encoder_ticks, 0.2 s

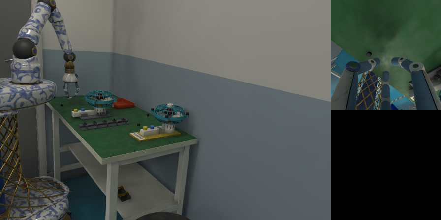R joints -32 36 -21 132 41 18 68, 382 75 83, 0 0 -100, -4 -100 0, 31, tips 0 -23 146, 20 12 147, -21 12 146. Torso joints 570. Base. Camera -667 -1376 509, 81 53 -27, 57 -82 9
1684,2456,1811,3551,2515,2258,2818,31,0,-23,146,20,12,147,-21,12,146,570,0,0,2048

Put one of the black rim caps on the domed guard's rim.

1677,2490,1887,3561,2567,2191,2816,31,0,-23,145,20,12,147,-20,11,147,570,0,0,2048
